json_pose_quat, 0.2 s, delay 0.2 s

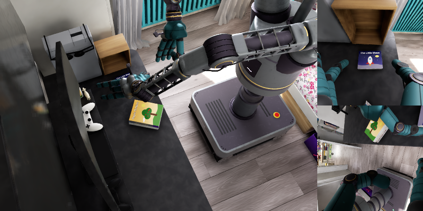R 528 -144 196, 19 70 -69, 16 -72 -68, 102, tips 0 34 167, 37 161 209, 0 164 206, -37 164 207. L 790 -224 70, 4 -69 -73, -100 -4 -1, 160, tips 0 95 232, 37 -165 206, 0 -93 234, -37 -164 207. Camera 1003 684 1602, -18 -41 -90, -92 39 2
{"right": {"position": [0.528, -0.144, 0.196], "rotation": [0.374, -0.919, -0.040, -0.121], "gripper": 0.102, "thumb": [0.000, 0.034, 0.167], "index": [0.037, 0.161, 0.209], "middle": [0.000, 0.164, 0.206], "ring": [-0.037, 0.164, 0.207]}, "left": {"position": [0.790, -0.224, 0.070], "rotation": [0.250, 0.669, -0.645, 0.271], "gripper": 0.160, "thumb": [0.000, 0.095, 0.232], "index": [0.037, -0.165, 0.206], "middle": [0.000, -0.093, 0.234], "ring": [-0.037, -0.164, 0.207]}}

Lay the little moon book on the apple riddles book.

{"right": {"rotation": [0.373, -0.919, -0.040, -0.121], "index": [0.037, 0.164, 0.206], "middle": [0.000, 0.164, 0.205], "ring": [-0.037, 0.163, 0.207]}, "left": {"position": [0.793, -0.236, 0.058], "rotation": [0.250, 0.671, -0.644, 0.271], "gripper": 0.138, "thumb": [0.000, 0.083, 0.232], "middle": [0.000, -0.080, 0.234], "ring": [-0.037, -0.165, 0.207]}}
